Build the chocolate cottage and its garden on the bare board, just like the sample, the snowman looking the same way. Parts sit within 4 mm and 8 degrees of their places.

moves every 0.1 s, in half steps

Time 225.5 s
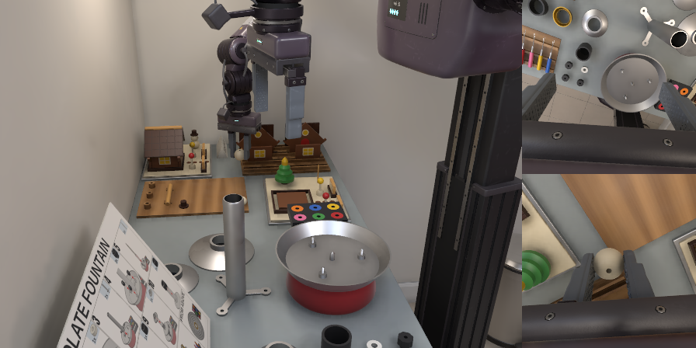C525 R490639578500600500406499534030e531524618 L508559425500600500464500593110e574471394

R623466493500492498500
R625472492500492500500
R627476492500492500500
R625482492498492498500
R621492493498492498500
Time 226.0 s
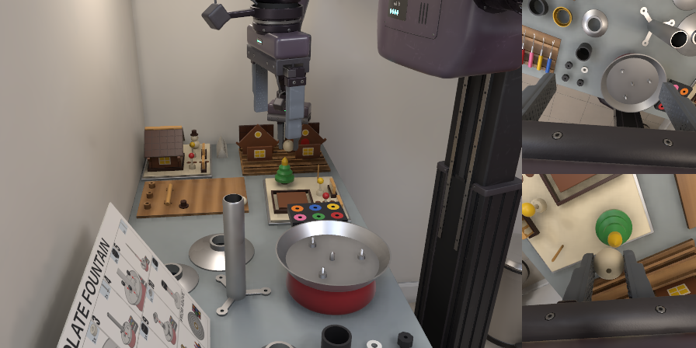C525 R524633577500600500404500527030e539506623 L508559425500600500464500593110e573471394

R611502495500494500500
R589516496
R563528497
R536530497
R516524499
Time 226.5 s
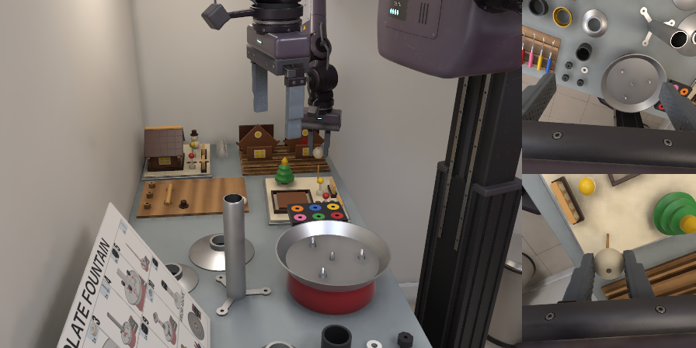C525 R542638576500600500403500525030e539506623 L508559425500600500464500593110e573471394

R506512501
hold
R502498498
hold
R502500498
R502506500
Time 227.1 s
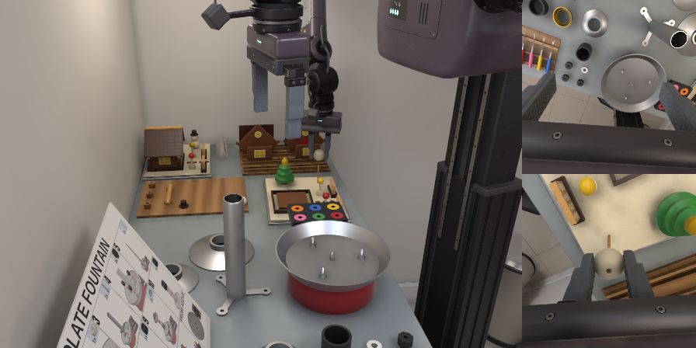C525 R542640576500600500403500525030e539508623 L508559425500600500464500593110e573471394

R502512500
R504514499500500498500
R504512499
R502508500
R502508500
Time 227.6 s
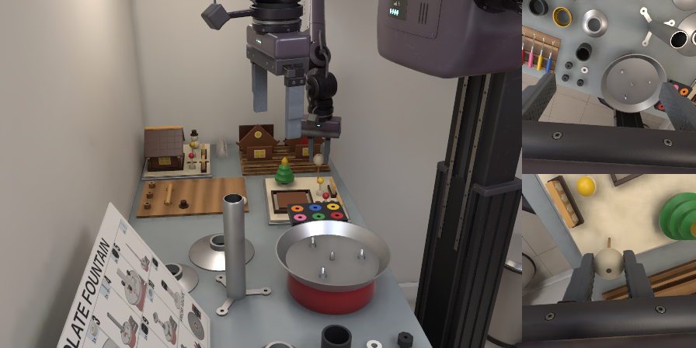C525 R542643576501600500403501525030e538511623 L507559425500600500464500593110e573471394

R502510500
R504510499
R504506499
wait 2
R502498500
R502500500
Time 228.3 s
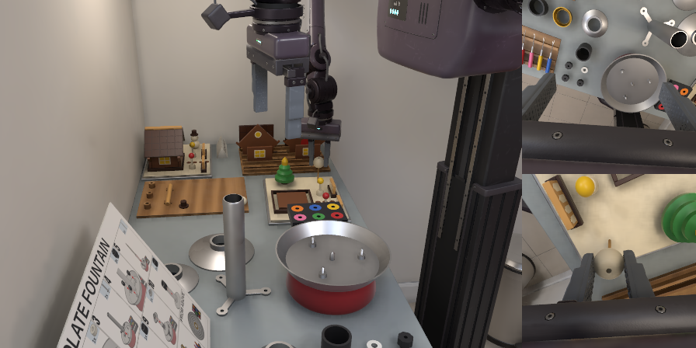C525 R543645576501600500403501525030e538513623 L508559425500600500464500593110e573471394

R502510500
R502520500
R502528500
R502534500
R504536499
